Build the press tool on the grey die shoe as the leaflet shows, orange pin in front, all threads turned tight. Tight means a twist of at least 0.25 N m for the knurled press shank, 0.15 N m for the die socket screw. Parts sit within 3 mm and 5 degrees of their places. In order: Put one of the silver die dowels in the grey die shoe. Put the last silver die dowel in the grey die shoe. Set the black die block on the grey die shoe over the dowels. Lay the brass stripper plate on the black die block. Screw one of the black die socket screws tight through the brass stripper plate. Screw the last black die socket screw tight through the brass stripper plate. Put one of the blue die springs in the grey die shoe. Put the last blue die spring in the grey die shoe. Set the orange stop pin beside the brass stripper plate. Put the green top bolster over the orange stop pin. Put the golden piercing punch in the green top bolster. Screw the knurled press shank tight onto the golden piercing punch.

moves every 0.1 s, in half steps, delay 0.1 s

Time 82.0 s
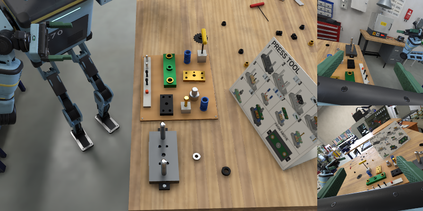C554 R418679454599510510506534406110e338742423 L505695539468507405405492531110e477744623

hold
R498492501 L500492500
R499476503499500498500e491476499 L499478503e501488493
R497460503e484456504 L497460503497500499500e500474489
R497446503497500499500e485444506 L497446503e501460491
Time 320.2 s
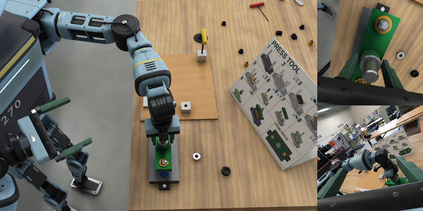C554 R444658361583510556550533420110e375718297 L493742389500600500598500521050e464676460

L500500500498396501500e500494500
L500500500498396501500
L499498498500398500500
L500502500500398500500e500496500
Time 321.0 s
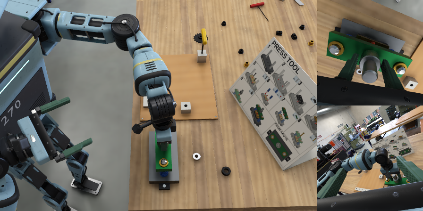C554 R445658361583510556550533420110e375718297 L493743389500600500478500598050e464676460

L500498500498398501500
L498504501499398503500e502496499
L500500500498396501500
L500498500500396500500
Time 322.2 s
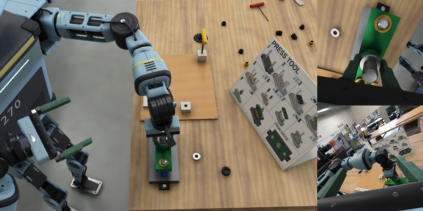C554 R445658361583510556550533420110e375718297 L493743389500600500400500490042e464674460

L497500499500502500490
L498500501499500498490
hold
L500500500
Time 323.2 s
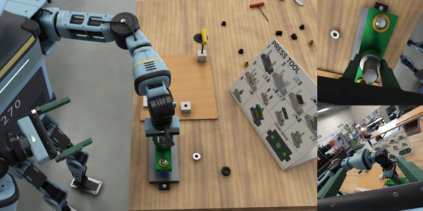C554 R445658361583510556550533420110e375718297 L493743389500600500400500504042e464674460

L498500501502610499500
L498500501502610499500
L498500501502610499500
L498500501502610499500e499500498
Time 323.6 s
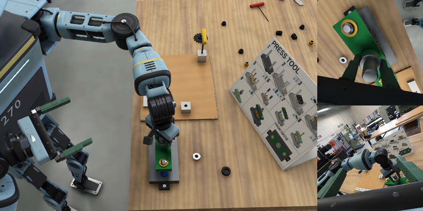C554 R445658361583510556550533420110e375718297 L493743389500600500436500577042e464675460

L498500501502610499500
L498500501502610499500
L498500501503608501500e501502497
L498500501502610499500
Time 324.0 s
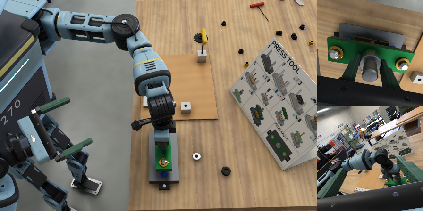C554 R445658361583510556550533420110e375718297 L493743389500600499514501599042e464676460

L498500501502610499500
L498500501504610498500e499500498
L498500501504608498500
L499500503504610498500
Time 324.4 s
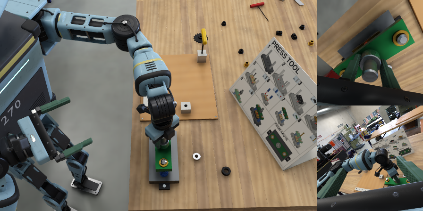C554 R445658361583510556550533420110e375718297 L493743389500600499583501556042e464676460

L499500503502610499500e500500500
L499500503502610499500
L499500503501610497500
L501500502501608497500e500500500
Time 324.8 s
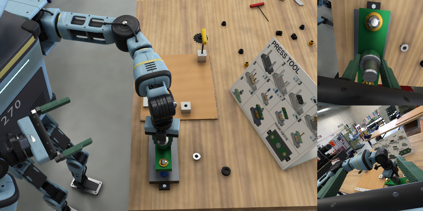C554 R445658361583510556550533420110e375718297 L493743389499600500597501476042e464677460

L501500502501608497500
L501500502501610497500
L501500502501610497500e501500502
L501500502499610498500
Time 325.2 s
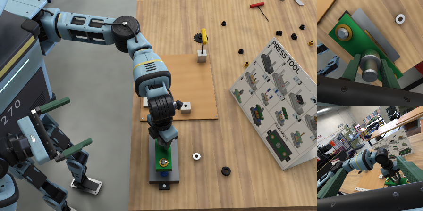C554 R445658361583510556550533420110e375718297 L492743389499600500548501412042e464678460

L501500502500610500500
L500500500500610500500e502498504
L500500500500604500500
L498500501500566500500
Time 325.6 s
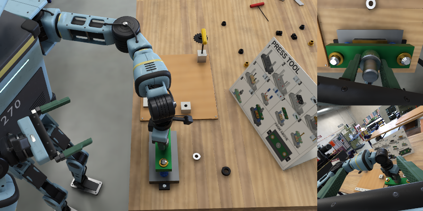C554 R445658361583510556550533420110e375718297 L493743389500600500469500405041e464678460

L500500500500526500500
hold
hold
L500500500502506499534
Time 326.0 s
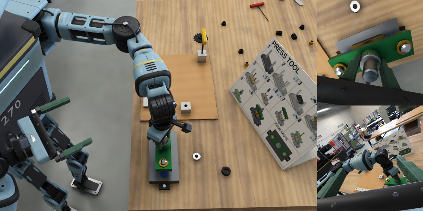C554 R445658361583510556550533420110e375718297 L493743389499600500444499417041e465678461

hold
hold
hold
L500496500
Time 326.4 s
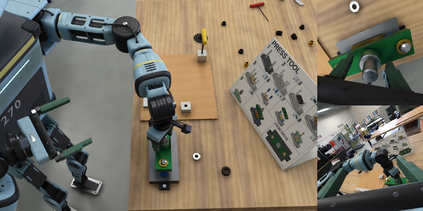C554 R445658361583510556550533420110e375718297 L493743389500600500442500418075e464678460

L498482501
L498464501
L500438500
L498420501497500497535e497456510
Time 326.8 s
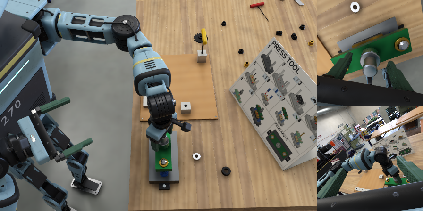C554 R445658361583510556550533420110e375718297 L492739389500600500442500419075e465676461

L494422507491500489500e502454536
L488434513485502480500e503462559
L487458516481504475500e504478569
L488462513478504472500e501480571
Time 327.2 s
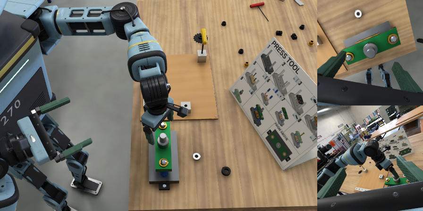C554 R445658361582510556550534420110e375718297 L491723390508599494442500419108e465668468

L484476515481504473500
L486472512481504475500
L489478509484502481500
L492488507490502487500
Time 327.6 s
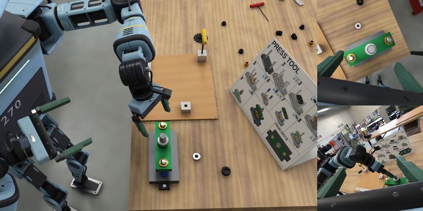C554 R445658361582510556550533420110e375718297 L488716393528594479439500421110e464664482

L497494503
hold
hold
L500500500498500501500
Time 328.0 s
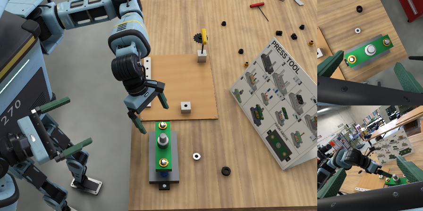C554 R445658361583510556550533420110e375718297 L487714394534591474438501421110e464664486

hold
hold
hold
hold
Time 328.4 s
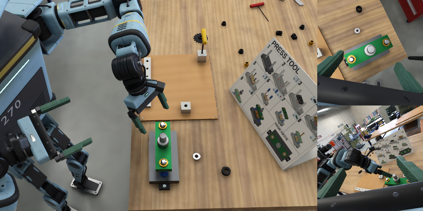C554 R445658361583510556550533420110e375718297 L487714394533590473438500421110e464664486

hold
hold
hold
hold
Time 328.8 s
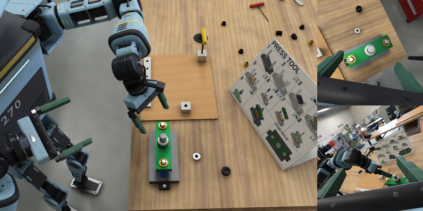C554 R445658361583510556550533420110e375718297 L487714394533591474438500421110e464664486

hold
hold
hold
hold
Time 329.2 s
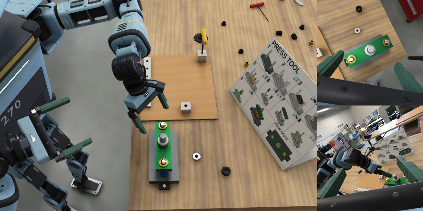C554 R445658361583510556550533420110e375718297 L487714394533591474438500421110e464664486

done
